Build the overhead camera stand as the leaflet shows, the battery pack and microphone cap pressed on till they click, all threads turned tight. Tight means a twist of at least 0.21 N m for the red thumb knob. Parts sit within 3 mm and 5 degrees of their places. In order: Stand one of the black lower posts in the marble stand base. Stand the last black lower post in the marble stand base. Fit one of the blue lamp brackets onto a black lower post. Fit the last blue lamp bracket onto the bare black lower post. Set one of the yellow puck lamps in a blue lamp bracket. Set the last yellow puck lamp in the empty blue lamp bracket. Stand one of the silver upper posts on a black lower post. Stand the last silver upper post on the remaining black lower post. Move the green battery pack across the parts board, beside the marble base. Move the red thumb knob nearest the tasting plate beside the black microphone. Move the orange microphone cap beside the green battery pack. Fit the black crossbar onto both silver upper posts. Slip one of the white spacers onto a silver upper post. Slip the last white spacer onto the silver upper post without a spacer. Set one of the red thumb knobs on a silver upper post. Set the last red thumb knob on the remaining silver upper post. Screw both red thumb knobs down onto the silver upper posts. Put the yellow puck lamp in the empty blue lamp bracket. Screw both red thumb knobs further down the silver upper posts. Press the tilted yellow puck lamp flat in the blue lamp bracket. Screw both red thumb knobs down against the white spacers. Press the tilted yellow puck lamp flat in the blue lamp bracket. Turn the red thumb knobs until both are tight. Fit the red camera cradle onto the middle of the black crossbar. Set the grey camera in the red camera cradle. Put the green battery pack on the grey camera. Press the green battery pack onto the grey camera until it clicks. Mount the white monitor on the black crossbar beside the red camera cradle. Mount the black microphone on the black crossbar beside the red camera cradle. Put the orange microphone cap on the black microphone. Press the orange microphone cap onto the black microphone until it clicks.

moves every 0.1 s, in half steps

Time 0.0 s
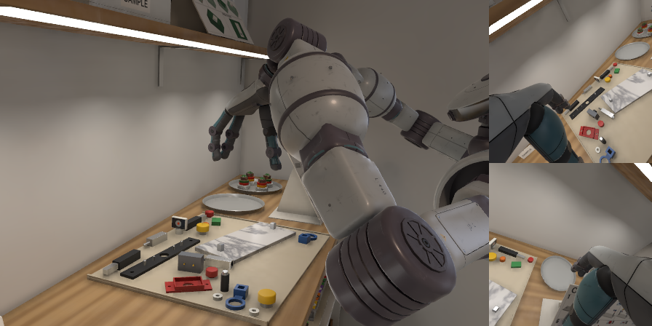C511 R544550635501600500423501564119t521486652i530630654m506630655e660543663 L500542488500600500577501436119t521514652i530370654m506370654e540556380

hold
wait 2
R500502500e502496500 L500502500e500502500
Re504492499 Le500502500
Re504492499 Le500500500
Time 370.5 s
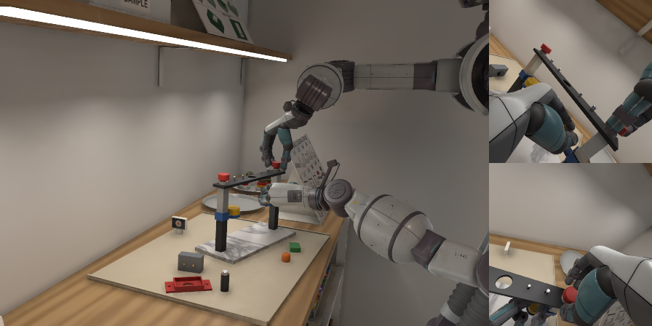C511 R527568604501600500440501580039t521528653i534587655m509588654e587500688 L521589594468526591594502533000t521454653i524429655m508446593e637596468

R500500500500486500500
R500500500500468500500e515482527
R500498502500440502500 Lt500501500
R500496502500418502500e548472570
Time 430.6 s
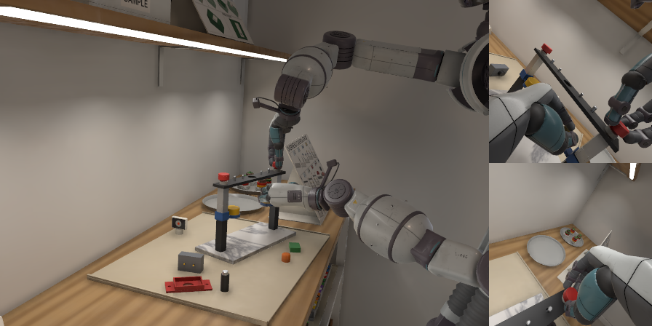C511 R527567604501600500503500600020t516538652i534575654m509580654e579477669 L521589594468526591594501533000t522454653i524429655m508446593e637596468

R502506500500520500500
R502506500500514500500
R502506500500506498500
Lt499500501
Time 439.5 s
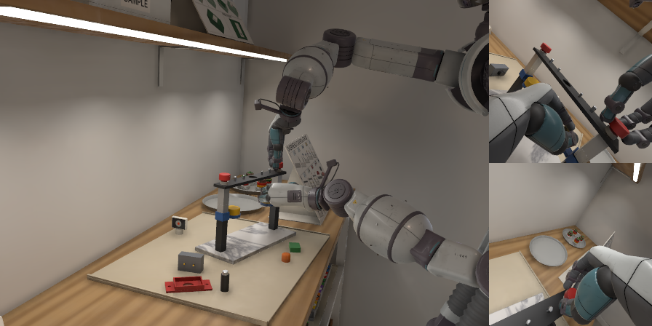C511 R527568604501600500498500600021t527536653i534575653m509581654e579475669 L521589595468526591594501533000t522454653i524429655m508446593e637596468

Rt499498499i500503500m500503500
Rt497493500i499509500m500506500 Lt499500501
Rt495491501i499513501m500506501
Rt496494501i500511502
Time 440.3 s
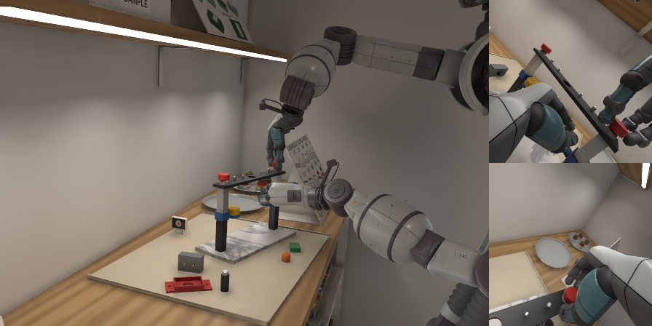C511 R527568604501600500485500599039t522528653i533588655m509587655e580473670 L521589594468526591594501533000t521454653i524429655m508446593e637596468

R500492500500466500500t499502500i500499500m500498500
R500490500500464502500t500505500i500496500m500495500
R500496500500466502500t500508500i500492500m500492500e513480521
R500500500500478500500t500510500i500490500m500495500
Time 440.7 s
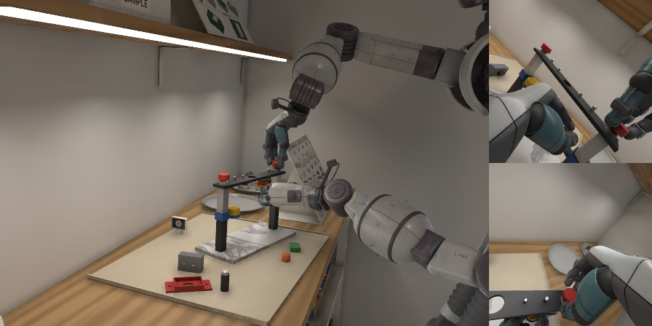C511 R527567604501600500461500592027t522534653i533582655m509581655e582470674 L521589595468526591594501533000t521454653i524429655m508446593e637596468

R500500500500494500500t500504500i500495500m500495500
R500502500498514500500t500499500i500499500m500499500
R500504500498528500500t500508498i499497499m500494498
R500504500500534500500t502520494i499492497m500490496
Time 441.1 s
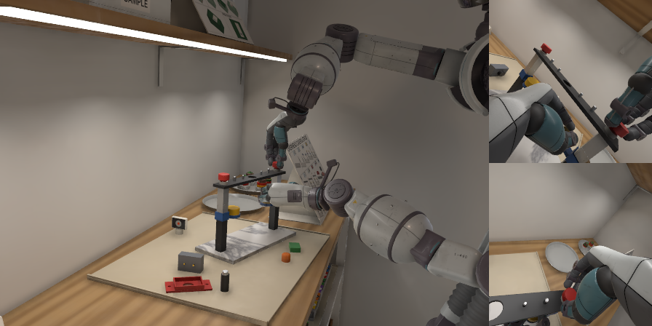C511 R527567604501600499472501596023t521535653i533578654m509580655e582471674 L521589595468526591594501533000t521454653i524429655m508446593e637596468

R500504500500534500500t502522493i499491497m500489495
R500504500500532498500t503519495m499489496e490512478
R500504502500530498500t504521494i498491498m499487495
R500504500502528500500t506524492i498490497m499486494
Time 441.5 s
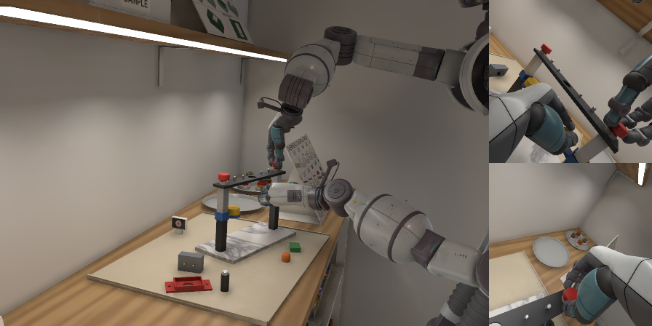C511 R527567604501600499495501600021t518537653i534576654m509580655e580473670 L521589594468526591594501533000t521454653i524429655m508446593e637596468

R500506500502526500500t508527491i498489497m499485494
R500506500500524498500
R500504502500520498500m499484494
R502506502500514500500t510527491
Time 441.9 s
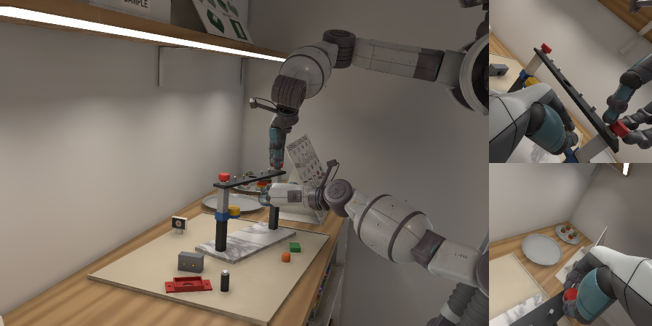C511 R527568604501600500510500599019t518537653i534574653m509580655e579476668 L521589594468526591594501533000t522454653i524429655m508446593e637596468

R502504500500506500500
Lt499500501
hold
R502502500498498500500
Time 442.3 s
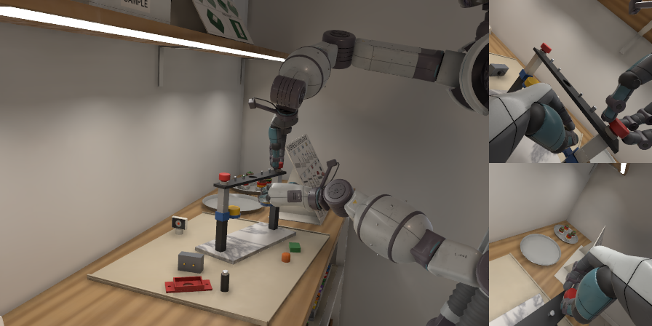C511 R527568604501600501511499599018t524538653i533573653m509579654e579476667 L521589594468526591594501533000t522454654i524429655m508446593e637596468

R502504500498486500500
R502506500498474500500t502521493i499495498m499488495
R502504498500478500500t500508498i500498500m500496499
R502504498t499500500i500500501m500501500 Lt499500499
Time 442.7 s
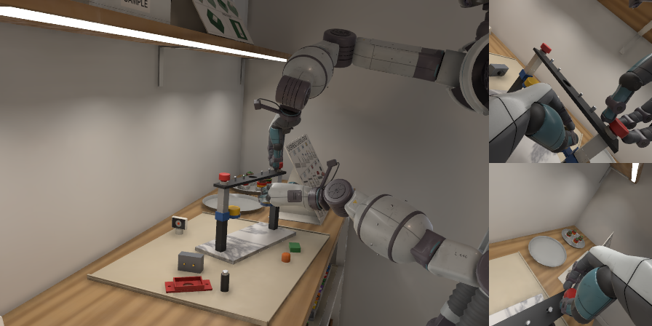C511 R527568604501600501498499600018t526537653i534574654m509578654e579475669 L521589595468526591594501533000t521454654i524429655m508446593e637596468

Rt498499500i500501500
Rt498499500m500501500
R502502500498498500500m500501500
Rt499498500i500502500m500503501
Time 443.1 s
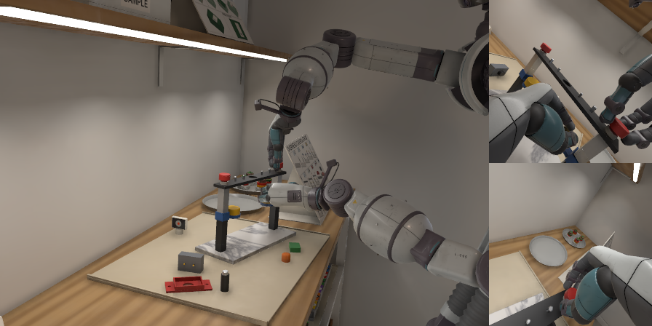C511 R527568604501600500497500600022t525535653i534575653m509580654e579475669 L521589595468526591594501533000t521454653i524429655m508446593e637596468

Rt498493500i500509500m500507500
R500500500t497491500i499513501m500507500
Rt498494500i499512501
Rt498499500i500505501
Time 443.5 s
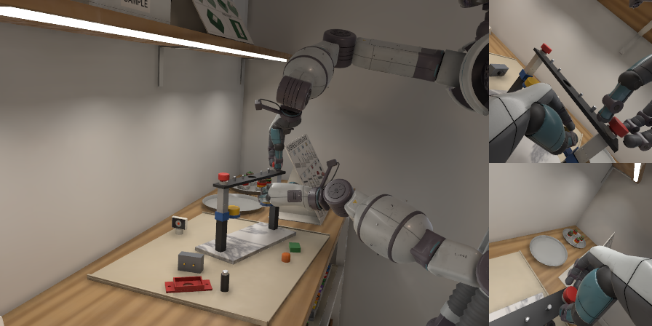C511 R527568604501600500497500600040t522527653i533589654m509588654e579475669 L521589595468526591594501533000t521454653i524429655m508446593e637596468

Ri501500500
Lt500501500
R500500500500488500500i500499500e504488503
R500500500500474500500
R500494500500466502500
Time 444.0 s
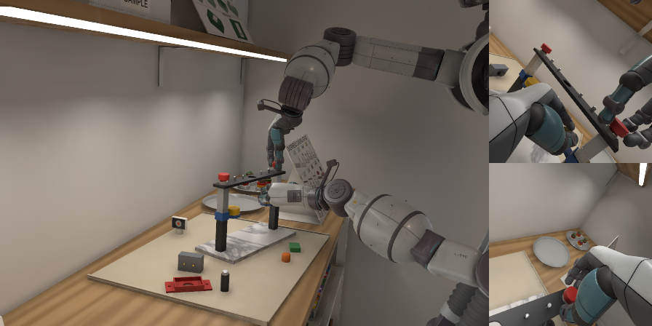C511 R527568604501600500488500599039t521528653i534588655m509588654e580473670 L521589594468526591594501533000t521455653i524429655m508446593e637596468

R502490500500464500500t500501500i500499500m500499500
R500490500500466500500t500505500i500495500m500495500 Lt500499500
R500496500500468500500t500508500i500492500m500492500e511480518
R500502500500478500500t500510500i500490500m500490500
